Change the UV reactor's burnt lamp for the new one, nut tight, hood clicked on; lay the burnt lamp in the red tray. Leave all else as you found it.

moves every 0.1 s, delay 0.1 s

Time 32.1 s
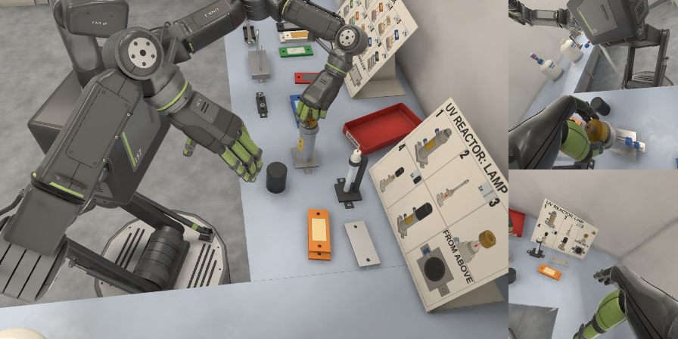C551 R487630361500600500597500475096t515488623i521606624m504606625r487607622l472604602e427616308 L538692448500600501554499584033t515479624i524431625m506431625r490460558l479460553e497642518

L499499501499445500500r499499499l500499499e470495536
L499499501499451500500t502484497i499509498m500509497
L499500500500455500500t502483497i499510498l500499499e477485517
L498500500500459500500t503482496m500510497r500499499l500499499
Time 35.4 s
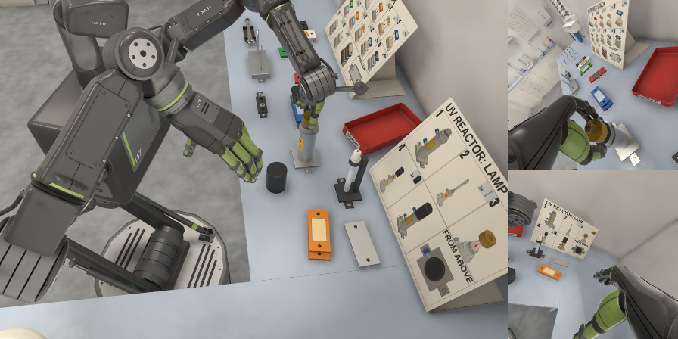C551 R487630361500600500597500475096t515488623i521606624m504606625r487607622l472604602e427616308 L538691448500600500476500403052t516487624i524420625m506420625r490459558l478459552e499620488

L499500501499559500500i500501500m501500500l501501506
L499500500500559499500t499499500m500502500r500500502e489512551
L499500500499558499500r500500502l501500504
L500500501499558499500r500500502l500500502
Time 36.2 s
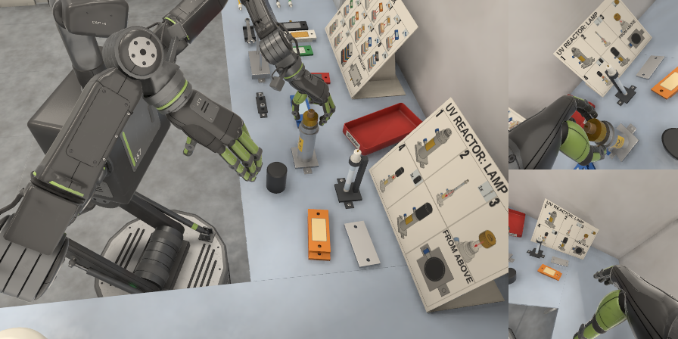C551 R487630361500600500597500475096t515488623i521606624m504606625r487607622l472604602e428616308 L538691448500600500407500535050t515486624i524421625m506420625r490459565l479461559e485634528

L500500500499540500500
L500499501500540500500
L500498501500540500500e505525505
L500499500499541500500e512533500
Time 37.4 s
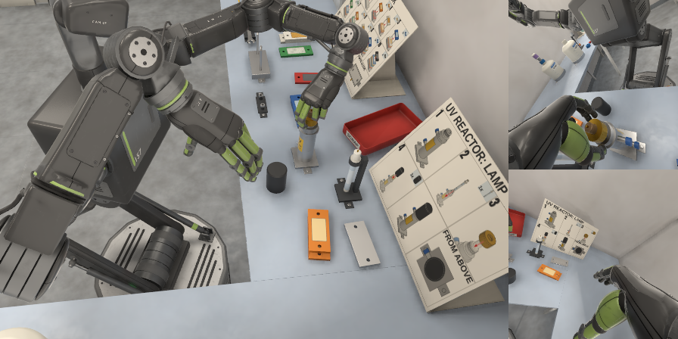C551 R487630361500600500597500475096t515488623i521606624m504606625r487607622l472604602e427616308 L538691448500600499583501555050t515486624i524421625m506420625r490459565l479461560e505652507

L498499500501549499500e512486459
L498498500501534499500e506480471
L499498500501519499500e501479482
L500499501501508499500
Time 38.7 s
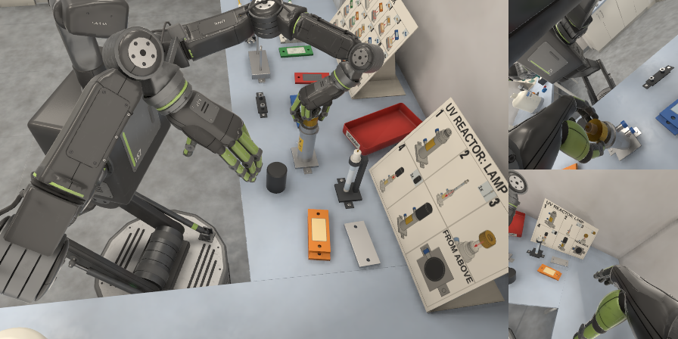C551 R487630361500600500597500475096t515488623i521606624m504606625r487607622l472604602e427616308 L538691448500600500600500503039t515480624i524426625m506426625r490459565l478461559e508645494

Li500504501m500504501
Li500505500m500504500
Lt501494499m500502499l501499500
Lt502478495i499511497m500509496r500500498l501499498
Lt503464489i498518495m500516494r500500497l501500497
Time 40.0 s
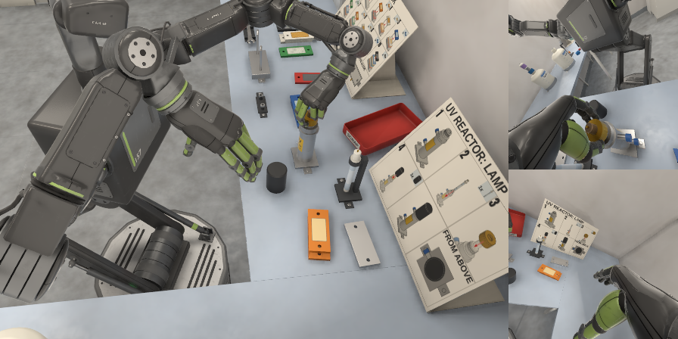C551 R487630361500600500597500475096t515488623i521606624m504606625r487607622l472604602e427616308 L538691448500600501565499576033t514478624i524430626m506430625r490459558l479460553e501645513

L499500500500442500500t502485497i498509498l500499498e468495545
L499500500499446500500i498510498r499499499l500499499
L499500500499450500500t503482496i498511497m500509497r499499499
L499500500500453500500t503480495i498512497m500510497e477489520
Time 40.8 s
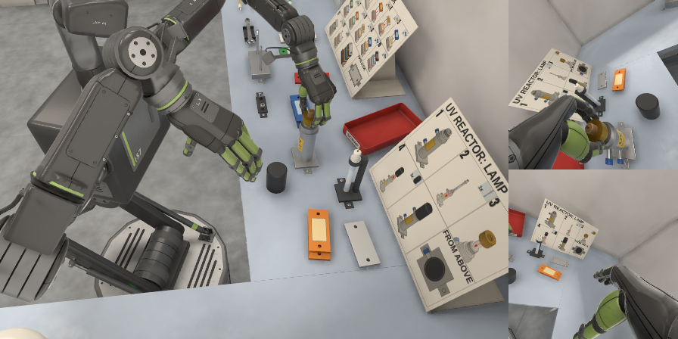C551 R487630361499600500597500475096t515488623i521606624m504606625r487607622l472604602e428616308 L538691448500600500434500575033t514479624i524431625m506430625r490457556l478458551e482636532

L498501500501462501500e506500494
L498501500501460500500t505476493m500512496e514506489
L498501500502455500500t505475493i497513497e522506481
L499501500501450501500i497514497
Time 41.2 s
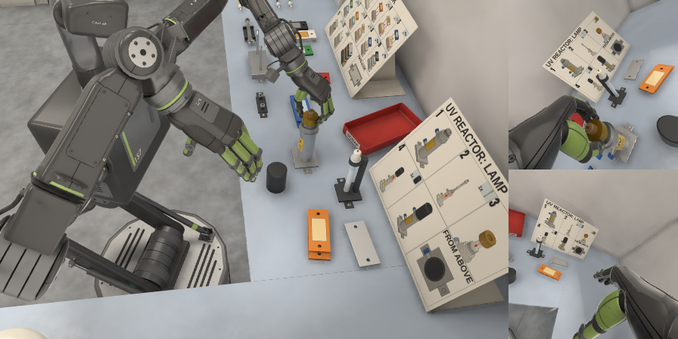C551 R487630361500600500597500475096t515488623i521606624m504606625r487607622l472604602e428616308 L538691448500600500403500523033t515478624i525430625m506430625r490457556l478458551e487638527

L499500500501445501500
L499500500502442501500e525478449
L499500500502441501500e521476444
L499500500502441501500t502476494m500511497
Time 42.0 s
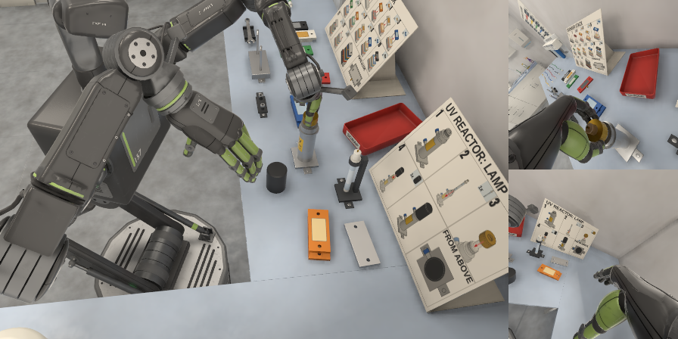C551 R487630361500600500597500475096t515488623i521606624m504606625r487607622l472604602e428616308 L538690448501600500494500400033t515479624i524430626m506430625r490457556l478458551e501623487

L499499500500458501500t502480495
L499499500500475500500i499512497
L499499501500489500500t502481495i499512497
Lm500509497
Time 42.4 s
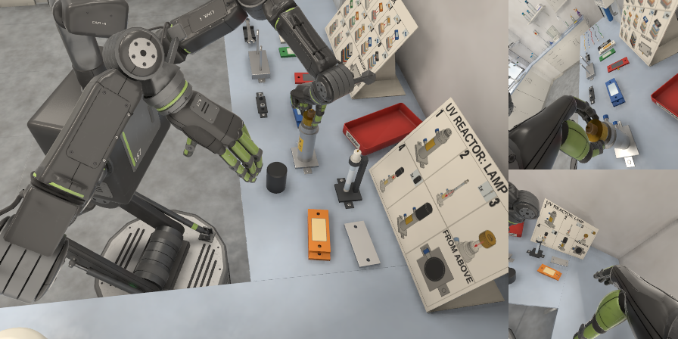C551 R487630361500600500597500475096t515488623i521606624m504606625r487607622l472604602e427616308 L538690448500600500537500407033t515479624i524430626m506430625r490457556l478458551e502624482

Li498511497
hold
Lt502479495i498512497
Lt503478495m500510497
Lt501488498i499507499m500506499
Lt500499500i500501500m500501500
L499499500500501500500t500502500i500498500m500498500
L499499500500502500500t500504500i500496500m500496500
L499500500499514500500t500507500i500491500m500491500r500501502l500501501
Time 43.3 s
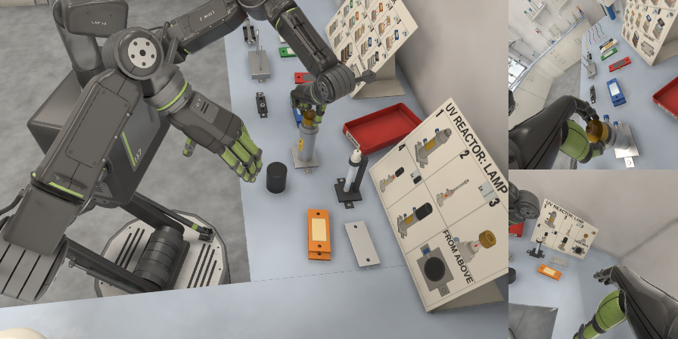C551 R487630361500600500597500475096t515488623i521606624m504606625r487607622l472604602e427616308 L538690448500600500536500407037t515481624i524428626m506429625r490457556l478458551e502624482

L499500501499536500500t500507500i499491500m500491500r500501504l500502504e492490511
L499499501499552499500t500503500i499495500m500495500l501503504
L499498501500558499500r500501506l501502505
L499499501500558499500l500500503e487493536
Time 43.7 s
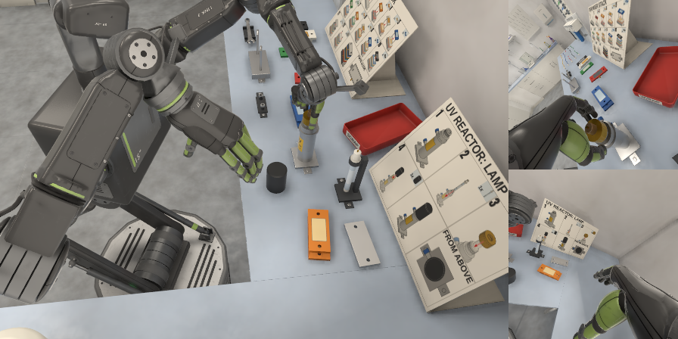C551 R487630361500600500597500475096t515488623i521606624m504606625r487607622l472604602e427616308 L538691448500600500479500402052t515487624i523420626m506420626r490458560l478460554e498620490

L499500500499559499500r500500504l500500503
L499500500499559500500r500500502l500500503e484506549
L499500500499558500500r500500502
L499499500499557499500e481521554
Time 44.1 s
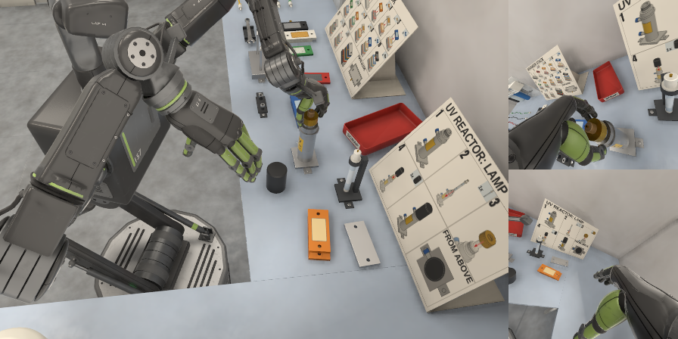C551 R487630361500600500597500475096t515488623i521606624m504606625r487607622l472604602e428616308 L538691448499600500410499456051t515486624i523420626m506421626r490459564l478461558e491623511

L499499501499554499500
L499499501499551499500r500501501
L500499500499546499500e486524530
L501499500499542499500
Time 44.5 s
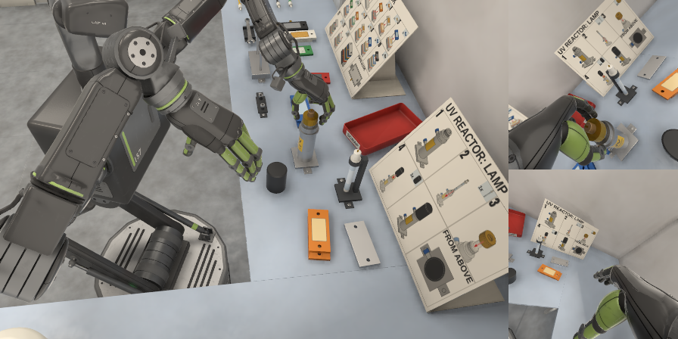C551 R487630361500600500597500475096t515488623i521606624m504606625r487607622l472604602e428616308 L537691448500600501406500534051t515486624i523420626m506421626r490460566l478461559e484633528

L501499500499540500500e496524515
L500499501499539500500e502528510
L500499501499539500500e508528503
L500499501500540500500e512527498
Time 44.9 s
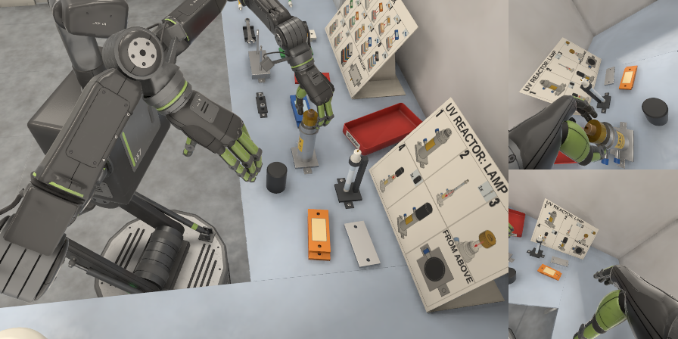C551 R487630361500600500597500475096t515488623i521606624m504606625r487607622l472604602e428616308 L538691448500600500442500582051t515486624i523420626m506421626r490460566l478461559e485644532

L500499501500543500500
L500499500500547499500
L500499500500551499500
L499499500500556500500e529504464
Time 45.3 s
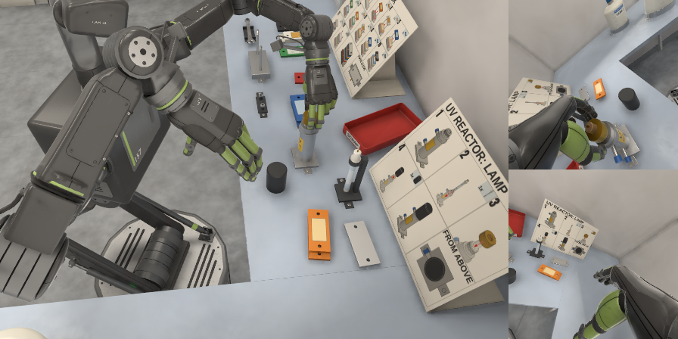C551 R487630361500600500597500475096t515488623i521606624m504606625r487607622l472604602e428616308 L538691448500600501506499600051t515486624i523420626m506421626r490460566l478461559e493651525

L499499500500558500500
L499498499500559499500e528498451
L499499499500560499500
L499499500501559499500e519494450
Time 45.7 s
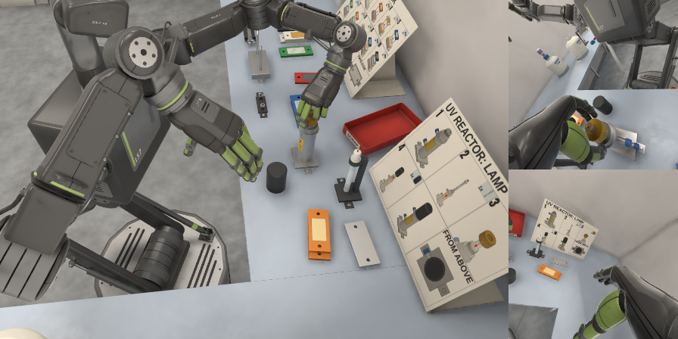C551 R487630361499600500597500475096t515488623i521606624m504606625r487607622l472604602e427616308 L538691448500600499580500560051t515486624i523420626m506421626r490460566l478461559e505651506

L499499500501546499500e511485461
L499498500501528499500e503479476
L499499502501514499500
Le500493495
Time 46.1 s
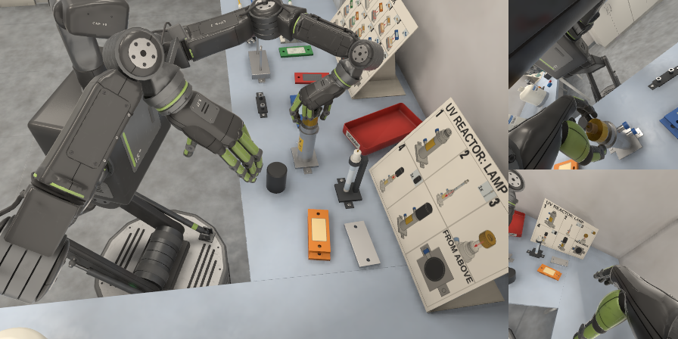C551 R487630361500600500597500475096t515488623i521606624m504606625r487607622l472604602e427616308 L538691448500600499600500505051t515486624i523420626m506421626r490460566l478461559e508645495

hold
hold
L499499500501500500500
hold
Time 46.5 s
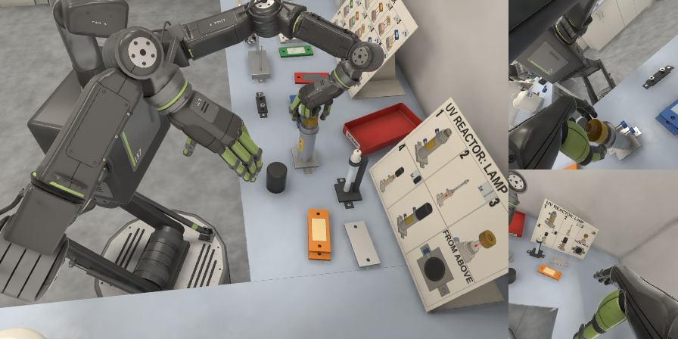C551 R487630361500600500597500475096t515488623i521606624m504606625r487607622l472604602e427616308 L538691448500600500600500503051t515486624i523420626m506421626r490460566l478461559e508644494

Lt500491500i500509500m501509500
Lt501494499i500503499m500503499
Lt500499500i500502500m500502500
Lt500496500i500506500m500505500
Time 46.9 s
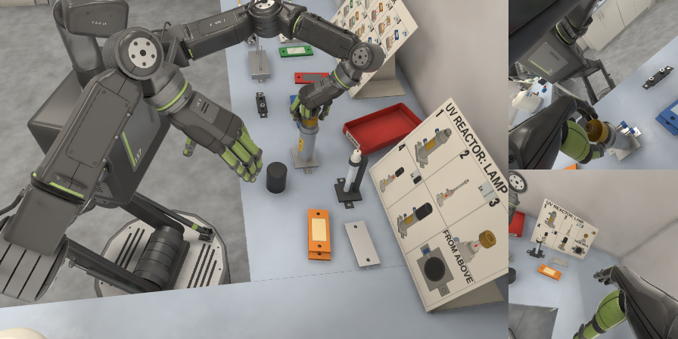C551 R487630361500600500597500475096t515488623i521606624m504606625r487607622l472604602e427616308 L538691448500600500600500503040t515481624i523425625m506426625r490460566l478461559e508644494

Lt500501500i500505500m500504500
Lt500501500i500506500m500505500
Lt501491499i500505499m500504499r500500499
Lt502474494i499513497m500511496r500500497l501500498
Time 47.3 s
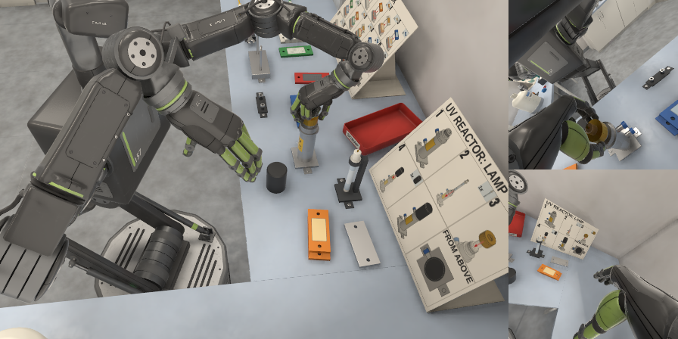C551 R487630361500600500597500475096t515488623i521606624m504606625r487607622l472604602e427616308 L538691448500600500600500503037t515481624i524429626m506429626r490460566l478461559e508644494

Lt504461487i498519494m499518493
Lt504463486i498520493m499518492r500500497l501499497
L499499500500499500500t503465487m499519493r500500497
L499498500500495500500t503468489i497519495m500517494r500500497l501500498
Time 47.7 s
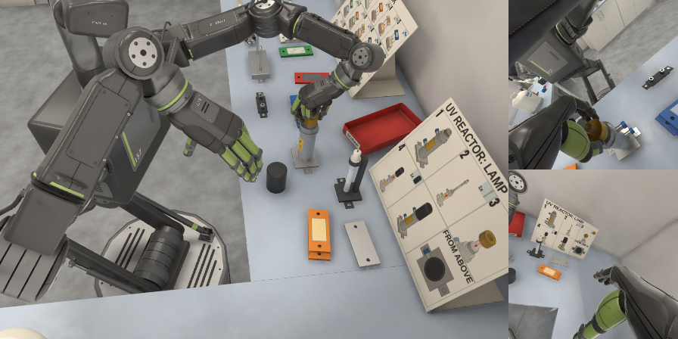C551 R487630361500600500597500475096t515488623i521606624m504606625r487607622l472604602e427616308 L538691448500600500600500504032t515477624i525430625m506429625r490460562l479460556e508644494

L499498500500485500500t501476493i497514497m500513496r500500497l500500498
L499499500500465500500t501481495i498511498m500510497r500500497l500500498e492501526
L499499500500449500500t501485497i499509498m500508498l500500498
L499499500500443500500t501486497r500499497l500499498e480499547
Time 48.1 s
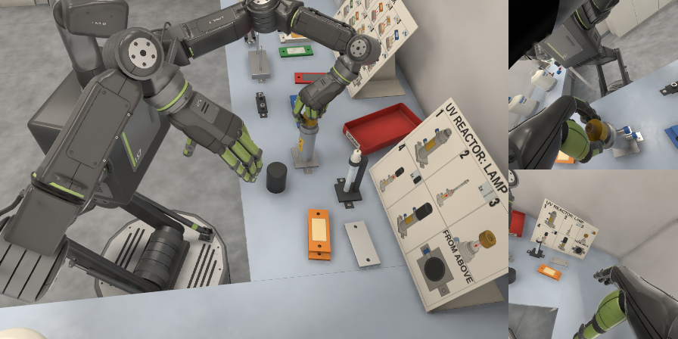C551 R487630361500600500597500475096t515488623i521606624m504606625r487607622l472604602e427616308 L538691448500600501587499550034t515478624i524430626m506429625r490460559l479460554e505645504

L500499500499441500500t501485497l500499498
L500499500499441500500t502483496i498510497m500510497e470495547
L500500500499443500500t502480495i498512497m500511496r499499499l500499499
L500500500500447500500t502478494m500512496l500499499
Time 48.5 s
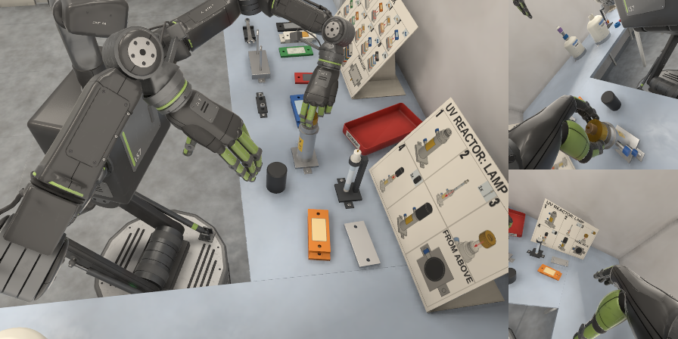C551 R487630361500600500597500475096t515488623i521606624m504606625r487607622l472604602e427616308 L538691448500600501518499598034t515479624i524430625m507429625r490459557l478459552e493643524

L500500500500451500500t503476494i498513497m499512496r499498499e475491524
L499500500499456500500t503475493m499513496
L499500500499459500500e483484509
L499500500500462501500
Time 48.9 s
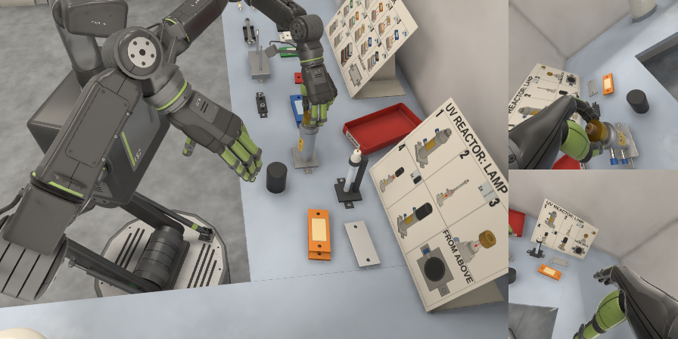C551 R487630361500600500597500475096t515488623i521606624m504606625r487607622l472604602e428616308 L538691448500600500452500588033t515478624i524430625m506430625r490458556l478458551e483638531

L499500500500462501500e495486497
L499501500500463501500t503479495i498512497m500511497e502496496
L499501500501463501500t503477494i498513497m500512496e509504494
L499501500501460501500e517509488
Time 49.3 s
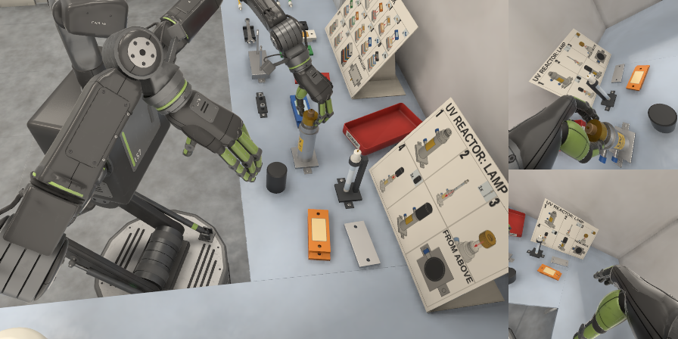C551 R487630361500600500597500475096t515488623i521606624m504606625r487607622l472604602e428616308 L538691448500600500413500549033t514478624i524430626m506429625r490458556l478458551e483635530

L499501501501453501500t503478494i498512497e522502479
L499501501501447501500t503479495
L499501501501444501500m499511497
L498500501501441501500e523478447
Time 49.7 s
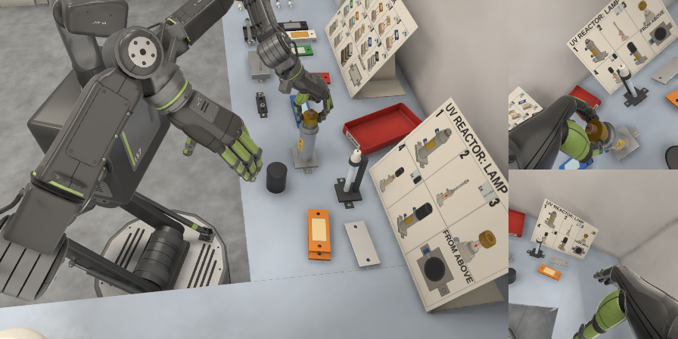C551 R487630361500600500597500475096t515488623i521606624m504606625r487607622l472604602e428616308 L538690448501600499403500476034t515479624i524430626m507430625r490458556l478458551e493632517

L498500501501441502500e519478444
L498500501502440502500
L498500501501441502500e512490450
L498500501501442501500e507491455
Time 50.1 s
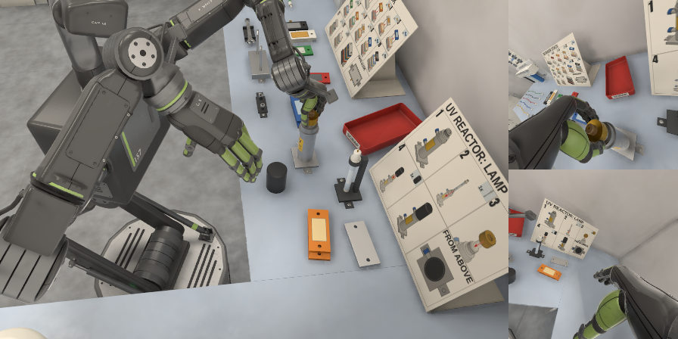C551 R487630361499600500597500475096t515488623i521606624m504606625r487607622l472604602e428616308 L538690448500600500458500409034t515479624i523431625m506430625r490458556l478458551e500625495

L498499501501442501500e504493460
L498499500500447501500e505499469
L498499500500462501500e502500480
L498499500500480501500e500498488
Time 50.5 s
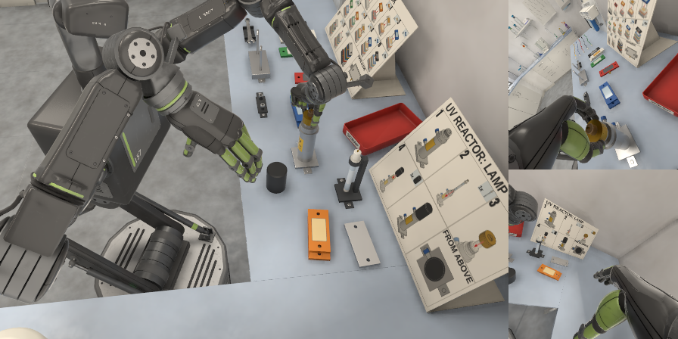C551 R487630361500600500597500475096t515488623i521606624m504606625r487607622l472604602e427616308 L538690449500600500531500405034t516479624i523431625m506430625r490458556l478458551e501623482

L498499500500492500500
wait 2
L499499500t501485497i499507498m500506498
L499499500499501500500t500497500i500502500m500502500
L499499500499502500500t500502500i500498500m500499500
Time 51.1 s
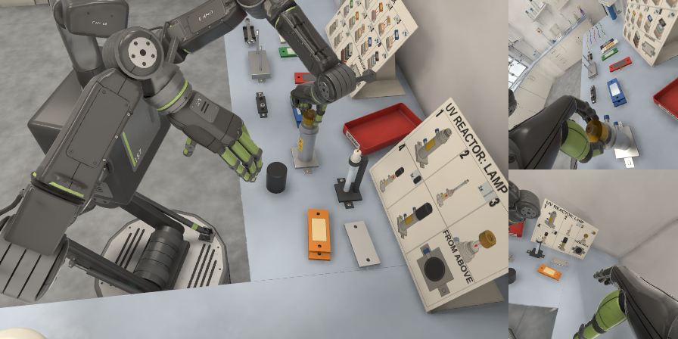C551 R487630361500600500597500475096t515488623i521606624m504606625r487607622l472604602e427616308 L538690448500600501538501407034t516479624i524430625m506430625r490458556l478458551e501622480

L499499500500508500500t500504500i500497500m500497500
L499500500500528499500t500506500i500493500m500493500r500500501l500500501
L499500500499548499500t499507500i500491500m500490500r500500503l501502503e490487518
L499499501499557499500t499503500i500493500m500494500r500501503l501503504
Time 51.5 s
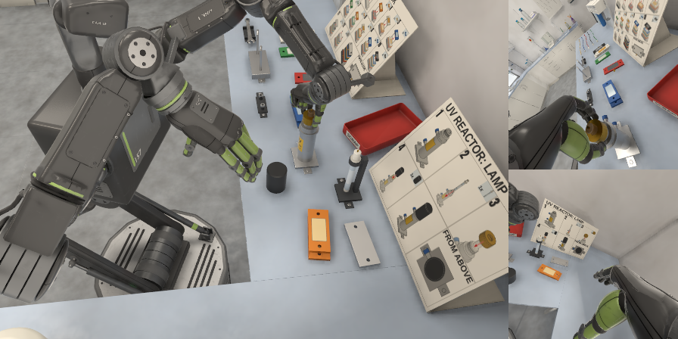C551 R487630361499600500597501475096t515488623i521606624m504606625r487607622l472604602e427616308 L538690448500600500509500400044t516484625i524425626m506425626r490458557l478458552e499620484

L499499501500558499500i500497500r500502507l500501504
L499500501500558500500l500501502
L499500500499559500500i500501500r500500504l500500502e489512552
L500499500499559499500r500500502
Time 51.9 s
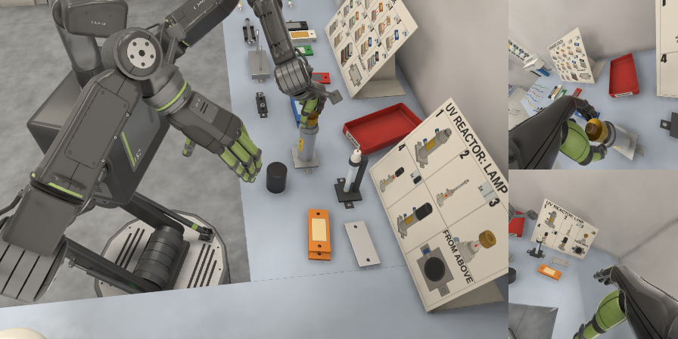C551 R487630361500600500597500475096t515488623i521606624m504606625r487607622l472604602e427616308 L538690448499600500429500430051t515486625i524420626m506420626r490460563l478460556e494620503

L499499501499558499500r500500502l501500502
L499499501499555499500e480525551
L499499500499553499500l500500502
L499499500499549499500r500500501l500500502
